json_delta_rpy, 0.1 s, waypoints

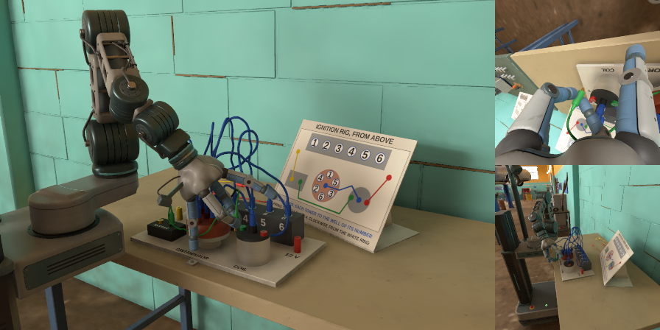R 259 -350 142, 37 -46 -81, 79 62 1, 7, tips 0 -12 156, 110 0 150, 0 14 157, -98 0 156. Base. Camera -454 -994 529, 73 62 -27, 64 -77 -2

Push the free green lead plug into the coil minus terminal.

{"arm": {"position": {"x": 49.1, "y": 30.3, "z": -14.9}, "rotation": {"roll": -1.4, "pitch": -0.6, "yaw": 0.6}, "grip": 0.00, "thumb": {"thumb_x": 0.0, "thumb_y": 8.8, "thumb_z": -4.8}, "index": {"index_x": 0.1, "index_y": 0.0, "index_z": 0.2}, "middle": {"middle_x": 0.0, "middle_y": -15.9, "middle_z": -8.9}, "ring": {"ring_x": 0.3, "ring_y": 0.0, "ring_z": 0.1}}, "base": {"forward": 0.2, "left": 0.0, "turn_left": 0.0}}
